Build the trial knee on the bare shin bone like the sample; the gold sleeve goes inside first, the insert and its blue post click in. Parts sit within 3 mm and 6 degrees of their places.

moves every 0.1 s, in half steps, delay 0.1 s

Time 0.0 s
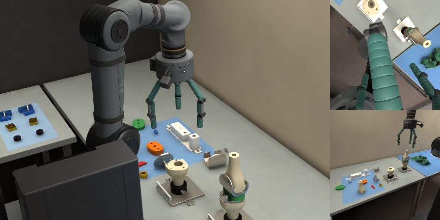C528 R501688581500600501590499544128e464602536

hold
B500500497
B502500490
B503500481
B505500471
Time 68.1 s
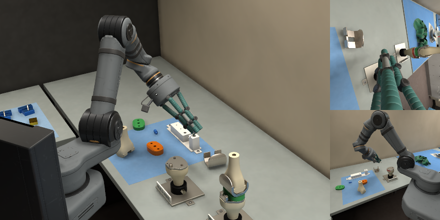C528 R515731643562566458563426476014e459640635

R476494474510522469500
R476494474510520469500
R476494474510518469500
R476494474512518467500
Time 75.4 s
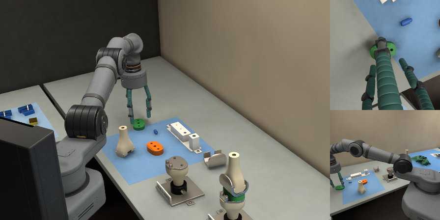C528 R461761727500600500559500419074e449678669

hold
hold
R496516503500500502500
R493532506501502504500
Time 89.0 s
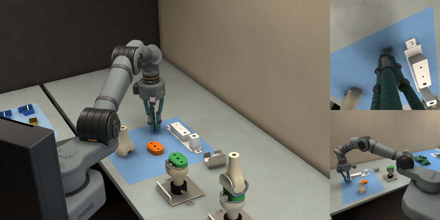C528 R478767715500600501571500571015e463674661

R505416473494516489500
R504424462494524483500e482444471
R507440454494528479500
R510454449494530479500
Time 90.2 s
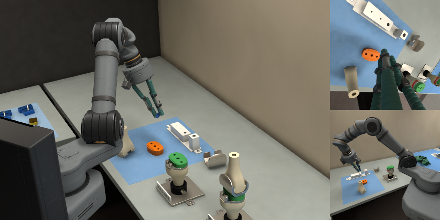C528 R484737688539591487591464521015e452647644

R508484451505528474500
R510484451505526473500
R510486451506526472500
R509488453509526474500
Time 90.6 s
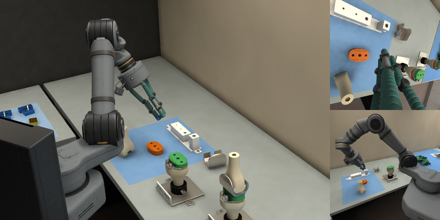C528 R486733677553583482584446502015e448644640

R508488451509524474500
R508488451508524472500
R508490451510524471500
R509492453512522471500
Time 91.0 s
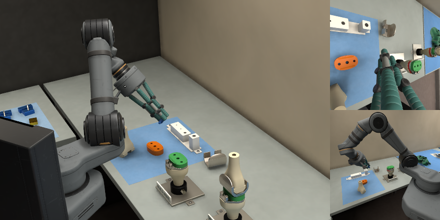C528 R488731667565573477571431482015e445642637

R508492451513520473500
R508492451513520473500
R508492451514520470500
R509492453514518470500
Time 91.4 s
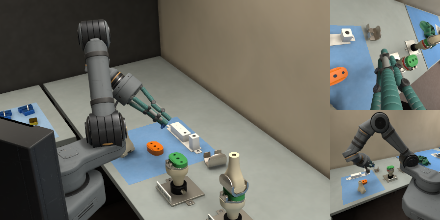C528 R490729656575560473551421465015e442642636

R509494453516518470500
R508494451516516470500
R506494452516514470500
R507496454518514470500
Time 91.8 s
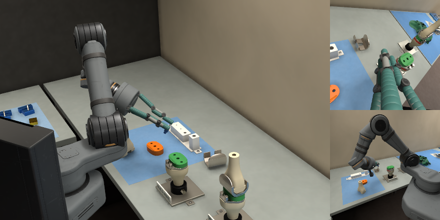C528 R492728647583548471530418452015e439645636

R509498453519514472500
R508496451519512472500
R506496452518510470500
R506498452520510469500
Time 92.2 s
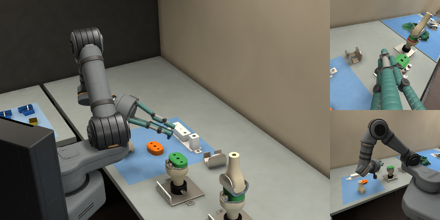C528 R494727635590531468505422437015e436649637

R507500454520508469500
R508502451520506469500
R508502451521506471500
R507504456521504471500
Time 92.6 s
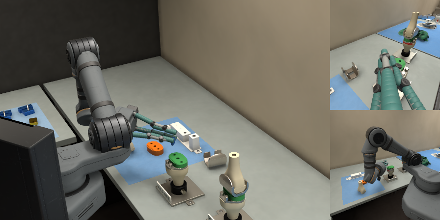C528 R496727625593514467484434426015e432658640

R506508458519504474500
R505512466514502479500
R503512477509502486500
R501508487507502493500
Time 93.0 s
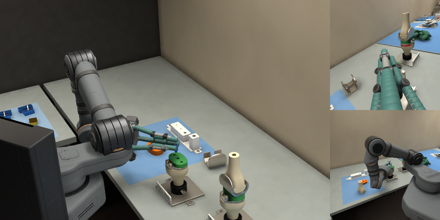C528 R497729617594501466472448419015e429668641

hold
hold
R504512497
R505520495
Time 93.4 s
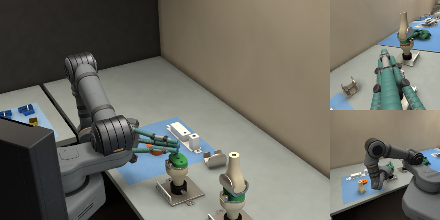C528 R497730616594500466470450418015e428671641

R505520497502500500500
R502516500502500502500
R500514500
R500514500
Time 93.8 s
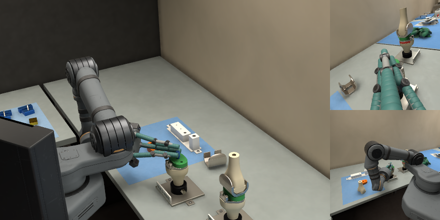C528 R498734615594500466470451418015e429675642

R500510500e503510495
hold
hold
hold
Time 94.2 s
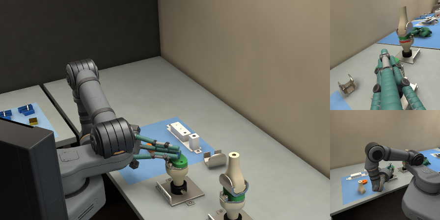C528 R498735615594500466470451418015e429677642

R500508502
R500512502
R500514502
R500516500
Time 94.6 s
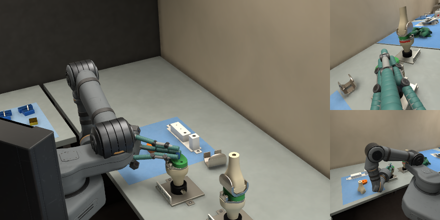C528 R498735615594499466470451418015e429677642

hold
hold
R500508500
R500502500
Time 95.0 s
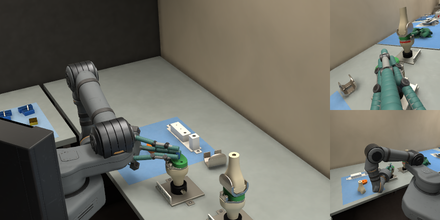C528 R498735615594498466469452418015e428678643

R500498500
R500494500
hold
hold
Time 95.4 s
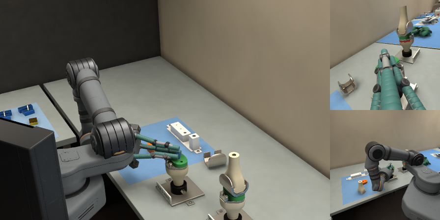C528 R498735615594501466471451418015e429676641

hold
R500502500
R500506500500500500510
R500506500500500500509
hold
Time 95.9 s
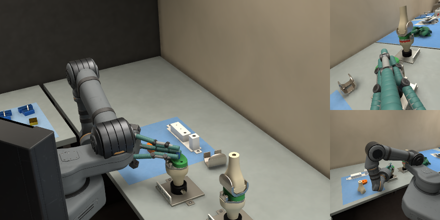C528 R498735615594501466471451418018e429676642

hold
hold
hold
R485480507
R477458515500500500506
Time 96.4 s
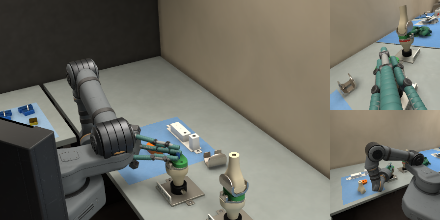C528 R498735615594501466471451418025e429676642

R498444529501498506500
R531442541503496514500
R552462546509494523500
R559488547514490528500
